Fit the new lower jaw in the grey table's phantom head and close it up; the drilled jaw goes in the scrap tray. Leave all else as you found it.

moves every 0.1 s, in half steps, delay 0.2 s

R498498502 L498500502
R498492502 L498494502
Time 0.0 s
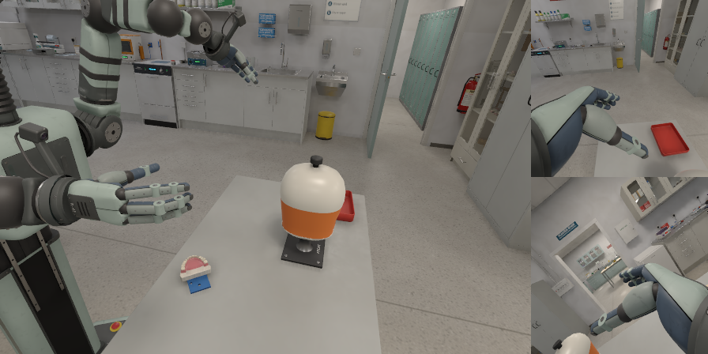C528 R468548338576500565565493424081t513490603i518589604m503590605r489590602e368534277 L496531452570571506507501400081t513510603i518411604m503411605r489410602e405496444

R498478502e502482500 L498480502e502482498
R498464502e502464500 L498464502e502464500
R496452504e502454502 L496452502e502456498
R496450504e500452504 L496450504e502460496
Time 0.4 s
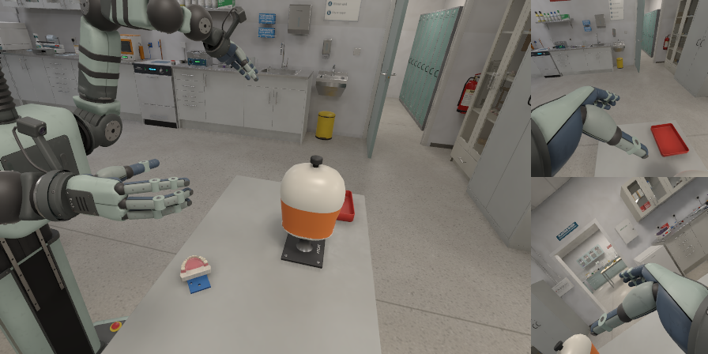C528 R469545338576500565565493424081t513490603i518589604m503590605r489590602e368532277 L496528452570571506507501400081t513510603i518411604m503411605r489410602e405495444

R498450502e500454502 L498450504e502460496
R498462502e504462498 L498464502e504460500
R498478502e508476496 L498480500e506468502
hold
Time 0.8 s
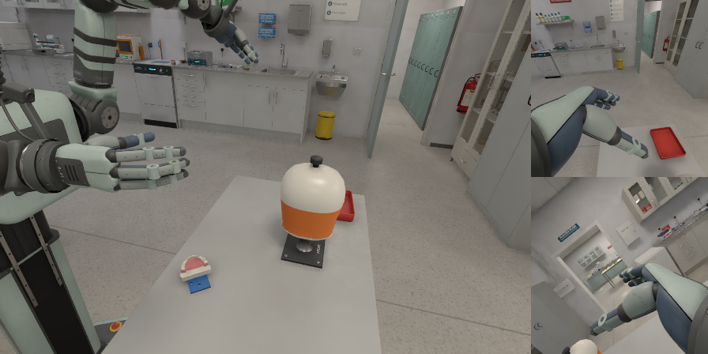C528 R468533338576500565565493425081t513490603i518589604m503590605r489590602e368520277 L495517452570571506507501400081t513510603i518411604m503411605r489410602e405483444

hold
hold
hold
hold
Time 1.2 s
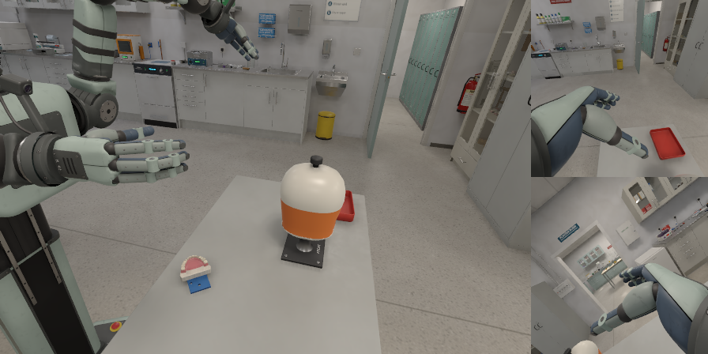C528 R468533338576500565565493424081t513490603i518589604m503590605r489590602e368519277 L496516452570571506507501400081t513510603i518411604m503411605r489410602e405481444

B503503498
B511511493
B521522487
L512506510 B530532482
B537539478
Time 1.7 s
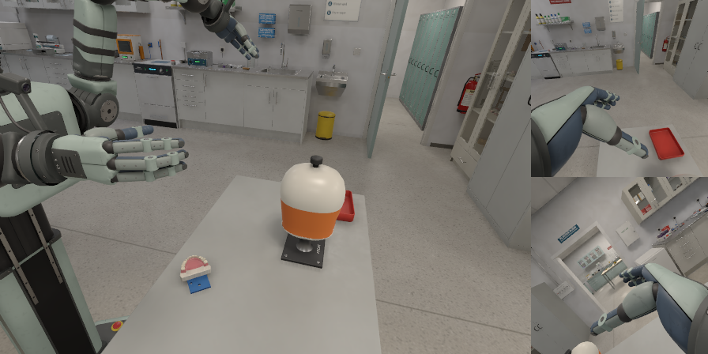C528 R469532337577499564564493424081t513490603i518589604m503590605r489590602e372518280 L498515451571571505506501400081t513510603i518411604m503411605r489410602e412481446

B541542476
B540541476
B536538478
B529530482
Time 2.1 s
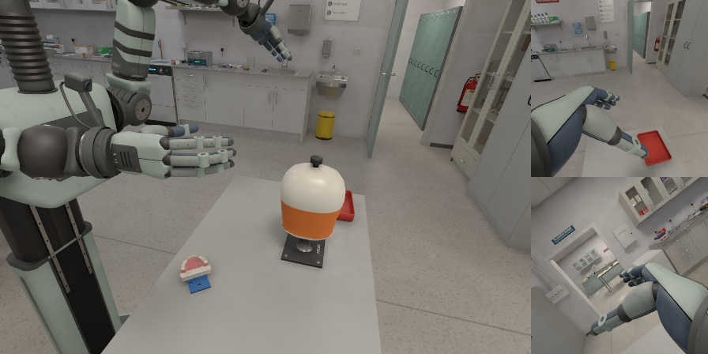C528 R488533343581500559559493420081t513490603i518589604m503590605r489590602e385519291 L525517455570571500499501400081t513510603i518411604m503411605r489410602e437481454

B521522487
B510510494
L490496497
hold
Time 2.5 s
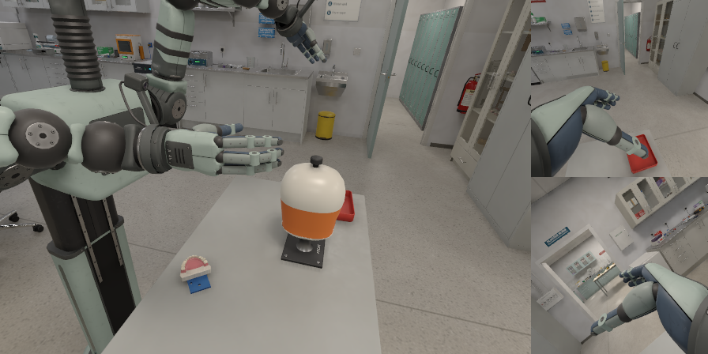C528 R499533344583500555555493417081t513490603i518589604m503590605r489590602e391519296 L541517454570571497495501400081t513510603i518411604m503411605r489410602e449481458

hold
hold
hold
hold
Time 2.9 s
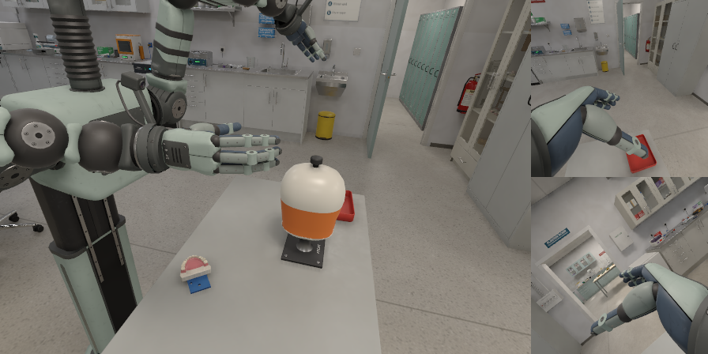C528 R497532343583499555555493417081t513490603i518589604m503590605r489590602e392519296 L539515453571571497494501400081t513510603i518411604m503411605r489410602e450481457

hold
hold
hold
hold
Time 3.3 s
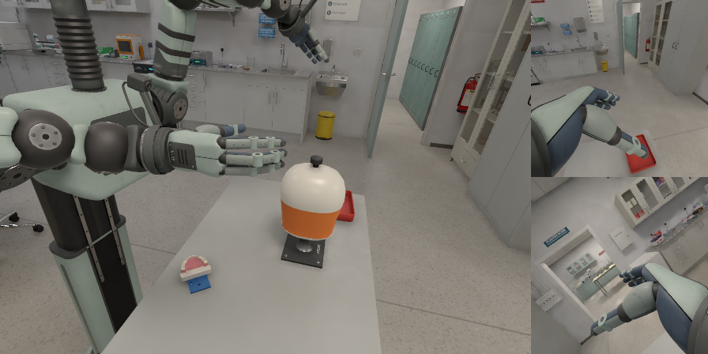C528 R499533344583500555555493417081t513490603i518589604m503590605r489590602e392519296 L541517453570571497494501400081t513510603i518411604m503411605r489410602e450481457

hold
Ri501500500r500489501
Rm501500500r500467495
Ri502500500m502500500r501448473
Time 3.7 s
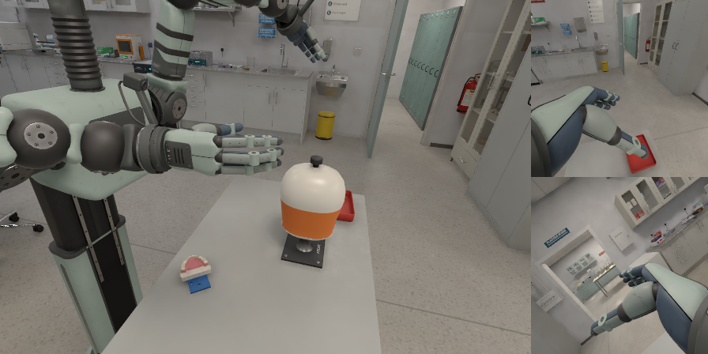C528 R499533344583500555555493417081t513490603i518589604m503590605r489590602e392519296 L540516453570571497494501400081t513510603i518411604m503411605r489410602e450481457

Rr502456458
Rr502477459
hold
Rr500501492
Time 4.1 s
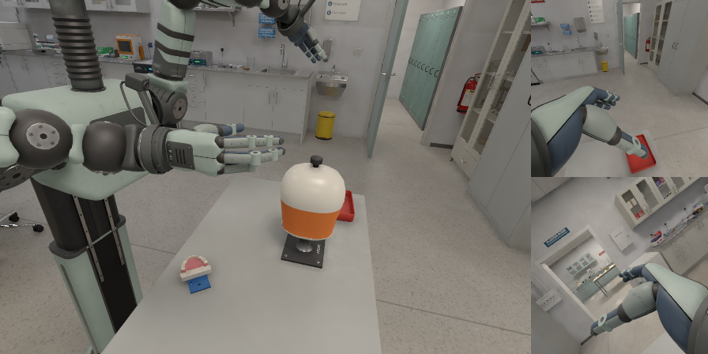C528 R499533344583500555555493417081t513490603i519589604m505590605r491539579e392519296 L540516453570571497494501400081t513510603i518411604m503411605r489410602e450481457

Rr500500498
Rr500500499
Li501500500r500511501
Lm501500500r500539494
